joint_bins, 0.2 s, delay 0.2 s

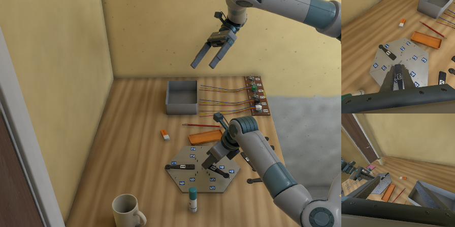R joints 116 -7 126 120 -70 -105 54, 609 -315 241, 61 62 -49, 48 -78 -40, 128. L joints 52 33 -58 113 -128 79 21, 625 70 58, 36 -37 -86, -70 -71 1, 23. Torso joints 694. Camera 738 1081 1008, 1 -81 -58, -100 2 -5

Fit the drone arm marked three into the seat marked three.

128 128 128 128 128 128 128 255 127 112 126 128 104 155 169 0 128
